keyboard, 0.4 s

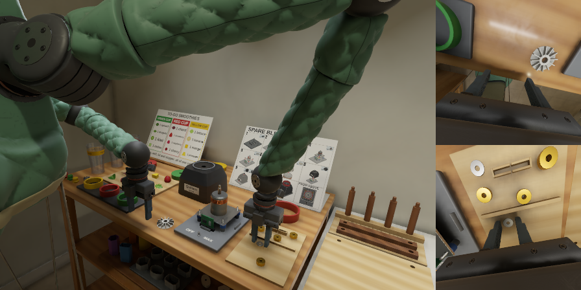R 150 501 667, 0 100 0, 84 0 -54, 30. L -252 476 767, 1 100 0, 84 -1 -54, 74. Base. Camera 524, 1 28 96, 100 -3 0

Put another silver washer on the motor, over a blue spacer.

R> f3
